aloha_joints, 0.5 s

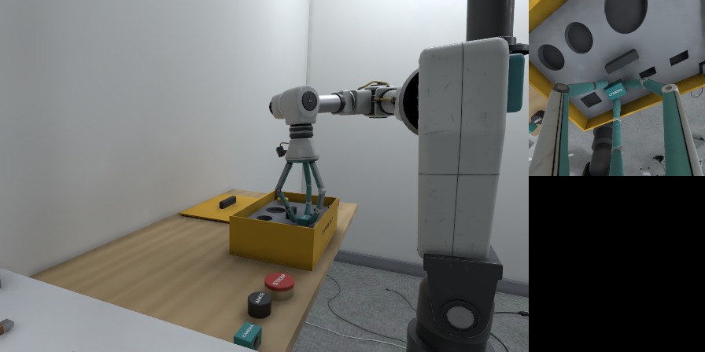R joints 106 71 -103 131 -83 87 25, 323 -225 84, -10 4 -99, -82 -57 6, 39, tips 0 -27 199, 22 13 199, -22 12 199. Torso joints 286. Base. Camera 79 539 343, 42 -89 -19, -90 -43 2
[1.844, 1.241, -1.793, 2.292, -1.456, 1.514, 0.431, 0.22, 0.000, -0.027, 0.199, 0.022, 0.013, 0.199, -0.022, 0.012, 0.199, 0.286, 0.000, 0.000, 0.000]

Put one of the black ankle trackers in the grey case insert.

[1.901, 1.370, -1.722, 2.168, -1.401, 1.653, 0.197, 0.28, 0.000, -0.032, 0.199, 0.027, 0.016, 0.200, -0.027, 0.015, 0.199, 0.286, 0.000, 0.000, 0.000]
